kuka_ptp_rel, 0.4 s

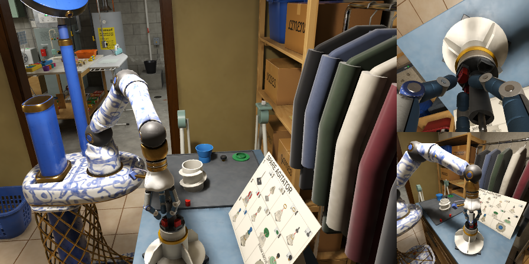R joints 34 37 -36 79 23 65 -107, 358 -467 202, 4 -10 -99, 82 57 -2, 19, tips 0 -18 146, 15 9 146, -15 9 146. Torso joints 577. Base. Camera 457 -1264 803, 2 92 -39, 100 -4 -4

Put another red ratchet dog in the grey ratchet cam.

PTP_REL {A1 -0.18, A2 -0.66, A3 -0.51, A4 -1.34, A5 -0.51, A6 1.95, A7 1.45}
GRIP(28.3)
SET_thumb({thumb_x 0.0, thumb_y -4.5, thumb_z 1.0})
SET_index({index_x 2.6, index_y 1.6, index_z 1.0})
SET_middle({middle_x -3.6, middle_y 1.5, middle_z 1.0})
